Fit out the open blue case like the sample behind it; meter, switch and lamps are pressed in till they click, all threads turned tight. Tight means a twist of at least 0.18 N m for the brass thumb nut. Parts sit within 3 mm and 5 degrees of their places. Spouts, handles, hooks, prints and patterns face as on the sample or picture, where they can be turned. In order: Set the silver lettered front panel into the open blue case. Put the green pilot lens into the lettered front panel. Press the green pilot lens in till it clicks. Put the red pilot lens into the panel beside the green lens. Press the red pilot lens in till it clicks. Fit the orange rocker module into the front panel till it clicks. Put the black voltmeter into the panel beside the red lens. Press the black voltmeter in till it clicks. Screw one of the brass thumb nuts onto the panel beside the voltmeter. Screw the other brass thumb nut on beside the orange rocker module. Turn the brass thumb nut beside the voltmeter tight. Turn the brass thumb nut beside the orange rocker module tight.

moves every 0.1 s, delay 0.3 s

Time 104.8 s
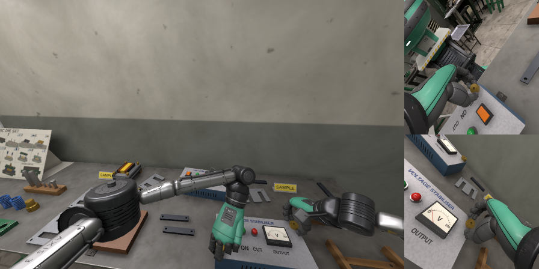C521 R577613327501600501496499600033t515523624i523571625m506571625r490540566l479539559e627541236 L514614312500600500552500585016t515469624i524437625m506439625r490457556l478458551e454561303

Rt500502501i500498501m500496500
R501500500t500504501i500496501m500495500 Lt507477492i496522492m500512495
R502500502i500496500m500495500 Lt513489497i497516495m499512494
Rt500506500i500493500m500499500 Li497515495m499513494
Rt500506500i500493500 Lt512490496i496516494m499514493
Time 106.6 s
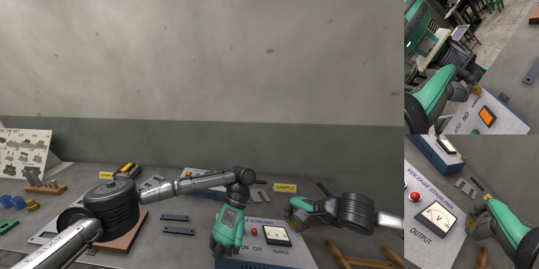C521 R578613328501600501496499600017t515532624i524563626m506566625r491540560l479539555e627541237 L514613311501600499553500585000t508447617i526442626m510444625r490457556l478458551e453561304

R501500501500528500500 Li493519492
R502501501499529500500t505524490i497486495m499487495r499501499l500501499
R502501501499529500500t507527489i497485494m499485494
R502501501500529500500t508530487i496484493m499484493r499501499l500501499
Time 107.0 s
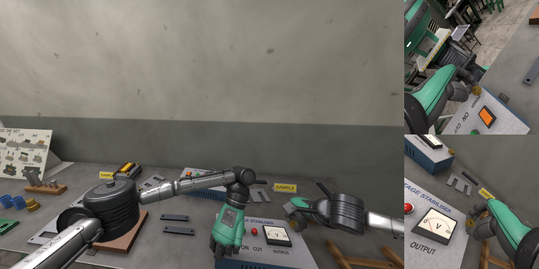C521 R577613328501600501529499596016t511533624i525561626m507567625r491541557l479540552e626541242 L514613311501600499553500585000t507447618i526443626m507444626r490457556l478458551e453561304

R502500501500529500500r500501499 L502501505
R502500500500529501500i496485494r500502499 Lt512485493i497520492
R502500500499529501500
R502500499499530500500
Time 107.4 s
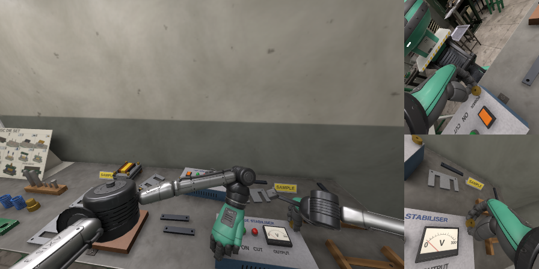C521 R577613328500600502564498577015t507534623i525560625m507567625r490542556l478541551e622542252 L514613311501600499553500585000t506447617i523442626m507444626r490457556l478458551e453561304

R502500499499527500500 Lm498519491
R502500499499517500500 Lm498519490
hold
hold
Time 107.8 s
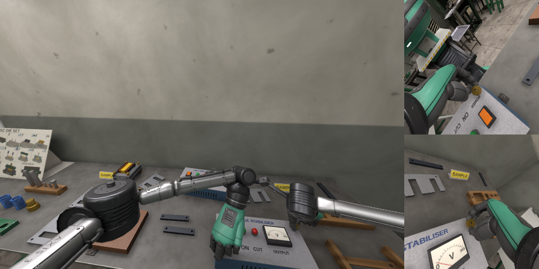C521 R577613329500600502588499547014t505535622i525559625m507568625r490543556l478542551e617543260 L514613311501600499553500585000t507446618i527443626m507443627r490457556l478458551e453561304

Rt513526489i497487495m499484494 L501501504
Rt507513496i498494498m499492497 L500501502t511491496i494516494m500516491r500500501l500500501
R502499498t500499500i500501500m499500500 L498500499t509510503i496502498m501501496r500502503l501502504e495495502
R501498498m500501500 L498498496t507530506i498484500m501485498r500503508l501502506e494491503
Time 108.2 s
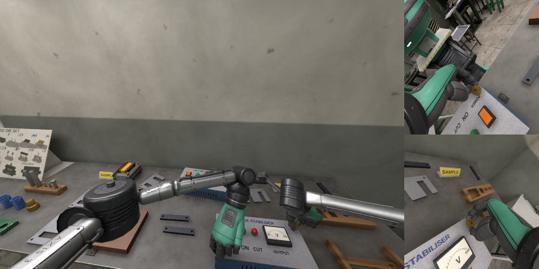C521 R577613329500600502590499543013t504535622i525559625m507568625r490543556l478542551e616544262 L514613311501600499552500585000t506446618i527443626m505442627r490457556l478458551e453561304

R501496498t501499500i500502500m500502500 L499496495t506535506i500481499m500482498r500502505l501502507e496489503
R501491498499499500500t501499500i499502500m500502500 L499491496t506537506i500480499m500484500e496486503
R501486498499496500500t500497500i499502500m500503500 L497487500t509534504i499491499r500500502l500501503e497482504
R500480499499492500500t505489501i500510500m500508500r500499502l500499501 L497479499t506516501i499497500e495478504
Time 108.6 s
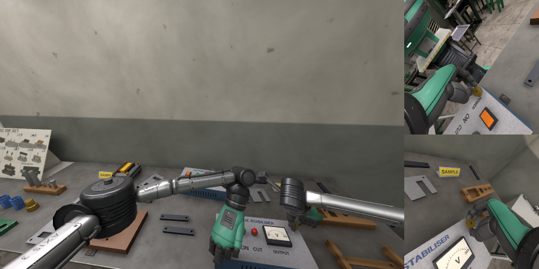C521 R577612328500600502591499542018t503533622i526562625m507569626r490543556l478542551e616543261 L513612308501600500553500585013t509459620i524432626m506432625r490460562l479460557e451559304

R501474498500489500500t508486502i499514500m500510500r500498506l500498505 L497473498500498500500t502501500r500500502e494473504
R506469494500487500500t509488502m499507500r500498504l500499504 L495470497500493500500t499494500r500500502e487469503
R511465489500485500500t506493501m499502500r500499507l500500505 L491470497500488500500t498493500r500500502e481467502
R515465486500484501500t504497500m499498500r500499505l501499504 L488472497500484500500e478471501
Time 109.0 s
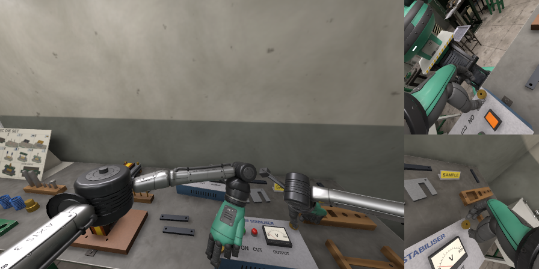C521 R578605328500600501586499551034t508524623i525570625m507576626r490542558l478540552e618540258 L513605308501600500552500586052t517490624i524423625m506424625r490460564l478461559e450550306

R515467485500485501500m500497500r500499505l501499504 L487475498500483500500e475479499
R513475488500488500500r500500502 L488479498499484500500t500499500e476488498
R508483492500492500500r500500501 L489481499499485500500
R504492496 L492486499499489500500
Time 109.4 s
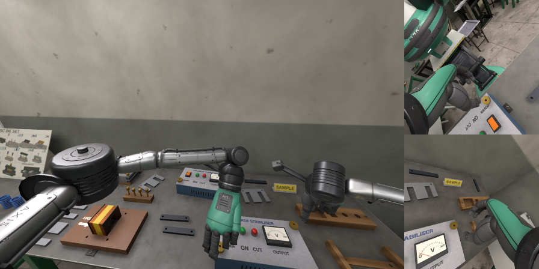C521 R583590322500600502572499569044t515517624i524576625m506577626r490540565l479539559e625537244 L508593307501600501531499595045t515483624i524423625m506424625r490460566l478461560e441539307

R502496499500499500500 L494490500500493500500
L497495500500497500500
hold
hold
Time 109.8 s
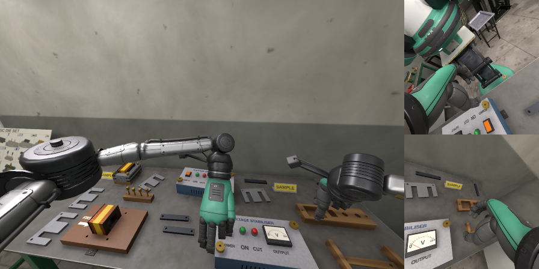C521 R585586321500600502569499573044t515517624i524576625m506577626r490540566l479539559e627537238 L505588306501600500518500598045t515483624i524423625m506424625r490460566l478461560e435536306

L500500500500500500500
hold
hold
hold
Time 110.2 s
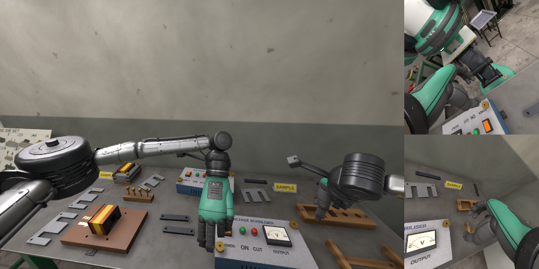C521 R585586321500600502569499573044t515517624i524576625m506577626r490540566l479539559e627537238 L504587307501600500517500599045t515483624i524423625m506424625r490460566l478461560e434536306

hold
hold
hold
hold
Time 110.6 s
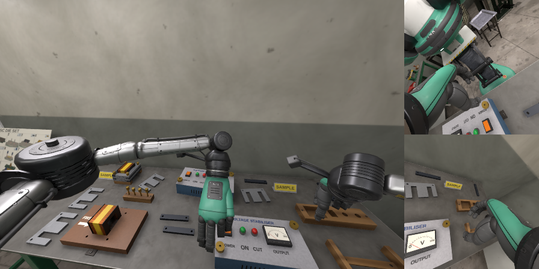C521 R585587321500600501569499573044t515517624i524576625m506577626r490540566l479539559e627537238 L504587307501600500517500599045t515483624i524423625m506424625r490460566l478461560e434536306

done
